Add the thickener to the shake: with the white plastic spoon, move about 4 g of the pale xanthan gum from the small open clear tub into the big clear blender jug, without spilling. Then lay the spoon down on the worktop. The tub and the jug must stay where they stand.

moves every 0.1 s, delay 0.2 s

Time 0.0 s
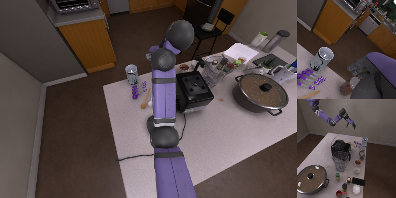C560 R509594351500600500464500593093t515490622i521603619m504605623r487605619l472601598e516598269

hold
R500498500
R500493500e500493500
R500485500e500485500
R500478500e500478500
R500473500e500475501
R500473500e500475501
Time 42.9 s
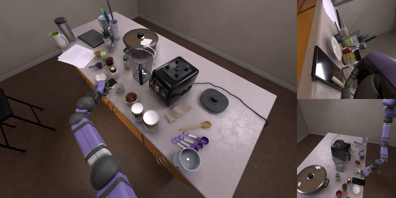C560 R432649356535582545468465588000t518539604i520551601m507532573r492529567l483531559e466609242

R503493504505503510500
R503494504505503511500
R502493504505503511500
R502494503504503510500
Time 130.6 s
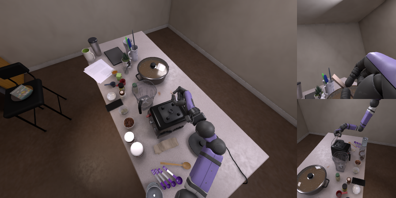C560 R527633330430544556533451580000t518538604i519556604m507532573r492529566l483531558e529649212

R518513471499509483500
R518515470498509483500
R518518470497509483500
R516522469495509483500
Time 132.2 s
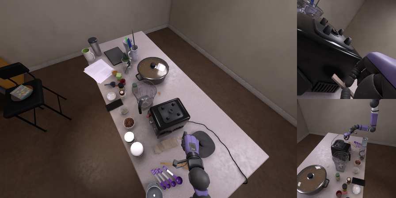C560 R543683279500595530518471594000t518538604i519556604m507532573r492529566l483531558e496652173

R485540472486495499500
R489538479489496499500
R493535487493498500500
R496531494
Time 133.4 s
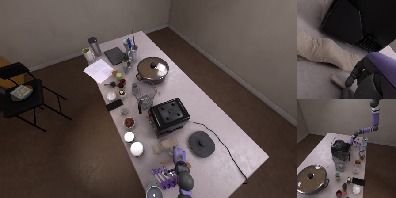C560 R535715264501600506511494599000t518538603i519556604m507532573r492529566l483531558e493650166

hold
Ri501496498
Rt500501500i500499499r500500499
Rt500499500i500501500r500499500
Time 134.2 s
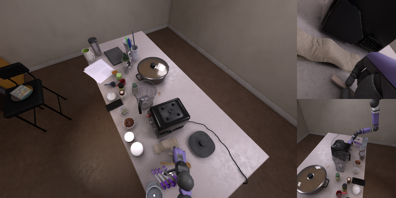C560 R536715264501600506511494599000t518536604i519556603m507532573r492529566l483531559e493650166

Rt500496500i499509502m500502506r500499505l500501509
Ri499505501m500501505r499499506l500501508
Ri500501500m500501503r499500505l500501504
Rt499500500i500499500m500501503l500501502
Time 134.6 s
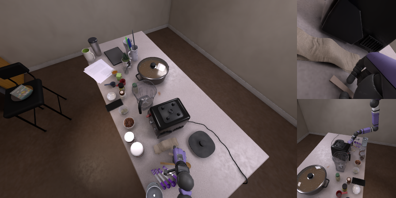C560 R544712263501600506511494599004t518530604i518565605m507534577r492529569l483531561e503647165

Rm500501503r500501502l500501502
Rm500501503r500501502
Rm499501503r500501502l500501502
Rm499501503r500501502l500501502
Rm500501503
R500498500m500501503r500501501
R500494500l500500502
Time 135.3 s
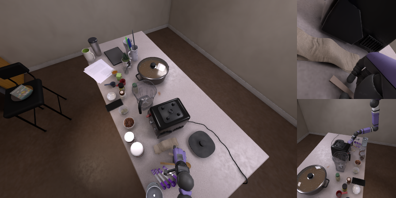C560 R536715264501600506511494599006t517530604i518566605m506535584r492530577l482533568e493650166

R500486500
R501478499500500499500l500500501
R502469497501500496500
R504464493503499493500l501500501
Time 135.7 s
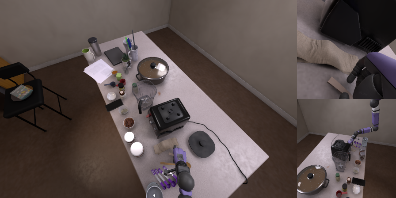C560 R536711264501600506511494599006t517530604i518566605m506536586r492531578l482533570e492650166

R506460487505499489500
R509459484507499486500
R509461483507499485500
R509464485507499486500
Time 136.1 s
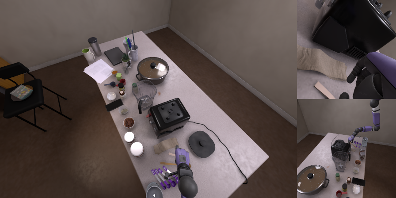C560 R538696261513599511509488599006t517530604i518566605m506536586r492531578l482533570e485647160

R507472488505499489500
R505481492504499492500
R503491496
hold
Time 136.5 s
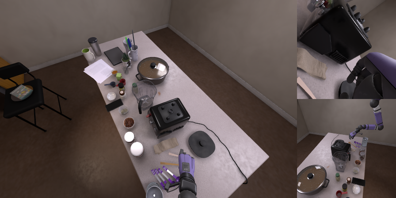C560 R542683255530593519505478597006t517530604i518566605m506536586r492531578l482532570e476642157

R501500500
hold
hold
hold
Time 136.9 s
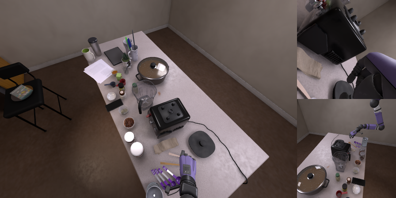C560 R542681255532593521504477597006t517530604i518566605m506536586r492531578l482532570e474642158

hold
hold
hold
hold
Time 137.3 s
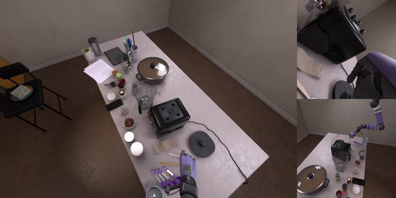C560 R542681255532593521504477597006t517530604i518566605m506536586r492531578l482532570e474642158

hold
hold
hold
hold
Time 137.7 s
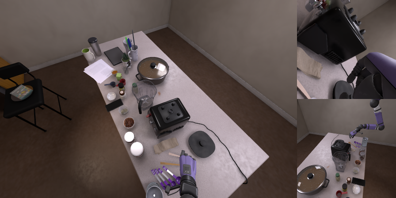C560 R542681255532593521504477597006t517530604i518566605m506536586r492531578l482532570e475642158

done
